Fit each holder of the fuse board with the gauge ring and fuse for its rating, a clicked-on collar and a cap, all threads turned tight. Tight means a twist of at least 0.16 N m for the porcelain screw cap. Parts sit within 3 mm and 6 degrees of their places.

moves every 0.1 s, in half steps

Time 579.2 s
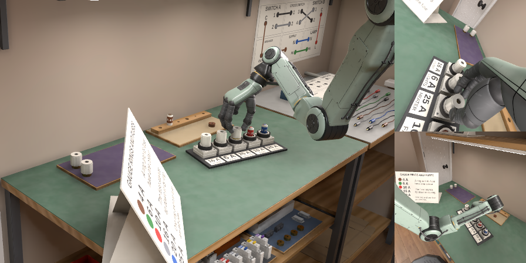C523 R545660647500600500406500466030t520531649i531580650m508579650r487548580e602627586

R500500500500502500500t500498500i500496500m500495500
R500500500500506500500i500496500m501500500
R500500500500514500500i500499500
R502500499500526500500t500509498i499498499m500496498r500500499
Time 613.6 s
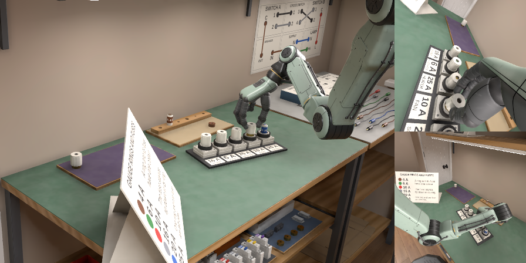C523 R558659655500600500402500479029t520531649i531579650m508579650r487548579e607627588

R500500500500514500500t500508498i500497499m500497498r500500499
R500500500500526500500t501516496i499495498m500494497r500500497
R500500500500544500500t502520495i499492498m500491497r500500496
R500500500500560500500
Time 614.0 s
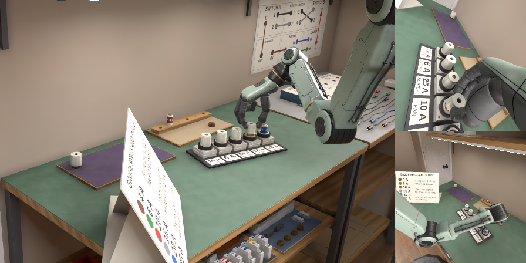C523 R558659656500600499400500500026t519533648i531578650m508578650r487548577e609630582

R499500498501568502500t503519495i499492498m499491497r500500497
R499500498503568500500r500500497
R500500500502568499500r500500497
R498500501500568500500r500501497
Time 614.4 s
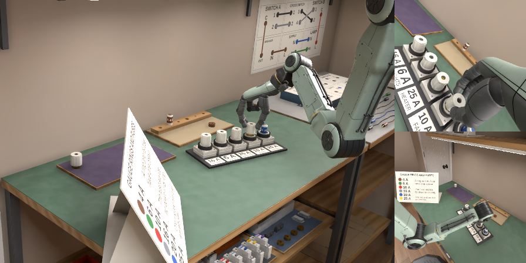C523 R559659655500600500413500550025t519533648i531577650m507577650r487548573e611634568

R498500501500568500500r500501497
R500500500502568499500
R500500500502566499500i498492498r500501497
R500500500500566500500
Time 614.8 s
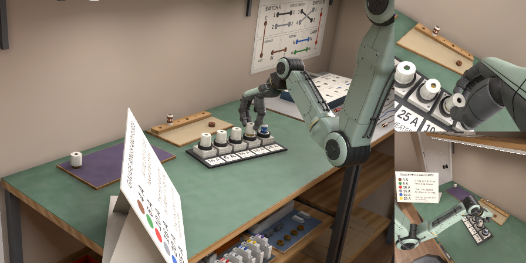C523 R559659655500600500450500586025t519533648i531577650m507577650r487549570e611635560

R498500501500566500500
R498500501502564499500r500502499
R500500500502566499500
R501500502500568500500
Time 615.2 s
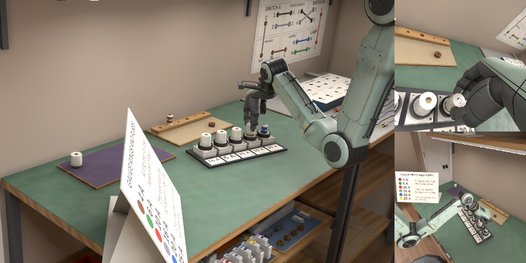C523 R558659655500600500492500600025t519533648i531578650m507577650r487551568e609635559

R500500503500568500500
R501500502499568498500
R501500502499568498500
R501500502499566498500
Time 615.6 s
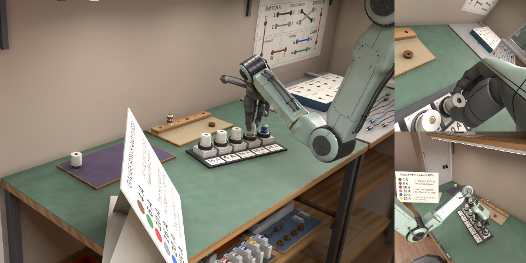C523 R558660655500600501549499587025t519533648i531577650m507577650r487552567e601633566

R501498502499546498500
hold
hold
Rt504516496i499493498m500494498
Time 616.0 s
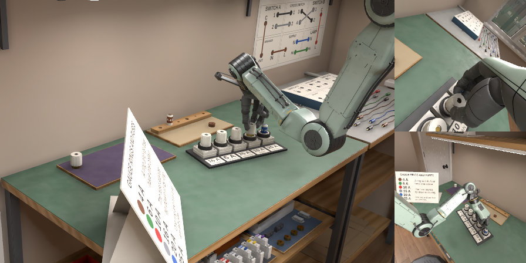C523 R558659655501600501566499576025t519533648i531577650m507577650r487552567e596632569

R501500502498496501500t501507499i500497499m500497499
R501500502498492501500t499500500i500501500m500501500
R501500502500484500500t500499500
R501500502500462500500m500501500
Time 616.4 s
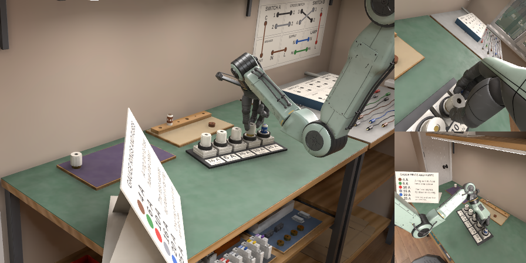C523 R558659656500600501560499580029t519530649i531578650m507578650r487552567e598632568

R500500500498440501500t500500499i500501500m500501500
R502500499500430500500t499499500i500503500m500502500
R502500499500428500500t499497500i500504500m500504500
R502502499500430500500t499497500m500503500
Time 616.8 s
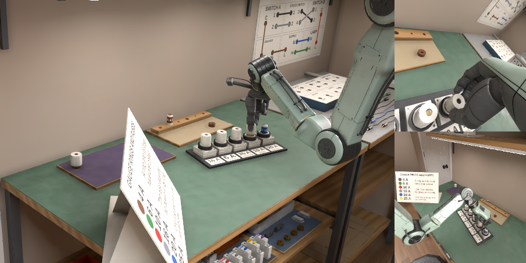C523 R558659656500600500522500598032t519529649i531580650m507580650r487552567e606635562

R500502500500430500500t500499500i500502500m500503500r500499502
R500502500501430502500r500498506
R502500499500432503500t501501500i500501500m501501500r500499506
R502500499498432501500m501501500r500499507
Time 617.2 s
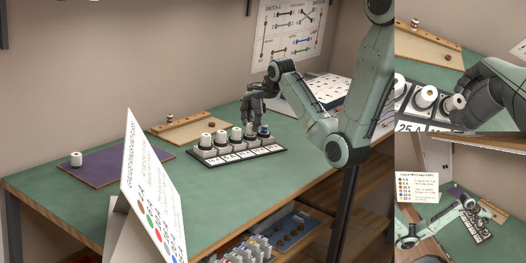C523 R558659655500600500463500593036t519528649i531583650m508583650r487550572e611635559

R500500500500432500500r500499506
R500500500501432502500r500498505
R500500500500430503500r500499503
R500500500498430501500
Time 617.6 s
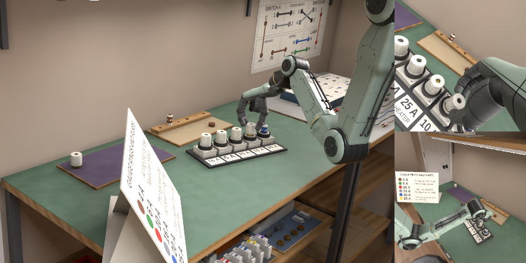C523 R558659655500600501425499567036t519528649i531583650m508584650r487548579e611635565

R500500500497430500500
R500500500497430500500
R500500500498430501500
R500500500498430501500
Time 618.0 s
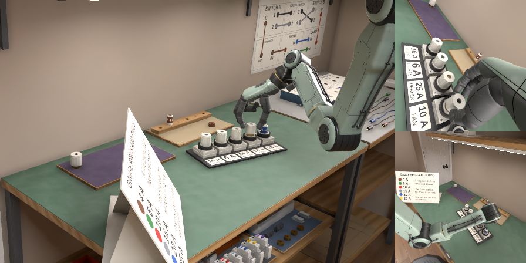C523 R558659655500600501402500518036t519528649i531583650m508584650r487548579e609631578

R502500499499432498500
R500498500499454498500
hold
hold
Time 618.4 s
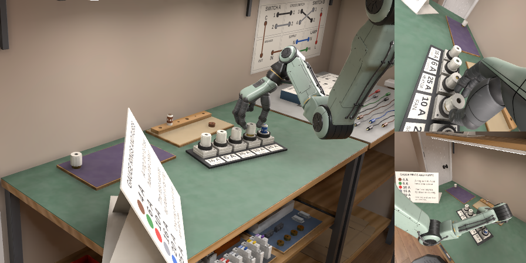C523 R558659656500600500403500477036t519528649i531583650m508584650r487548579e607627588

R500500497500500500500
hold
Rt500503500i500497500m500497500
Rt500505500i500495500m500495500
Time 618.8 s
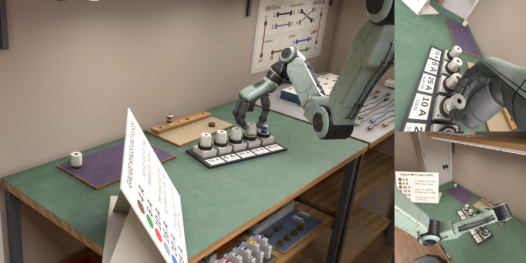C523 R558659655500600500403500477036t519528649i531583650m508584650r487548579e607627588

Rm500495500
R500500500500502500500t500501500i500495500m500495500
Rt500499500i500495500m500495500
R500500500500504500500i500498500m500499500
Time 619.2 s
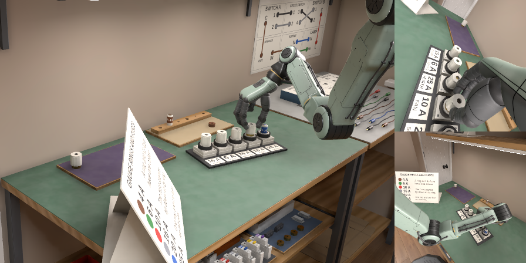C523 R558659655500600500402500478028t519531649i531577650m508578650r487548579e607627587

R500500500500508500500t501507498i499498499m500497498
R503500500500516500500t501516496i499496498m500495497r500500497
R503500500500532500500t502521494i499492497m499491496r500500496
R500500500500550500500t502519496
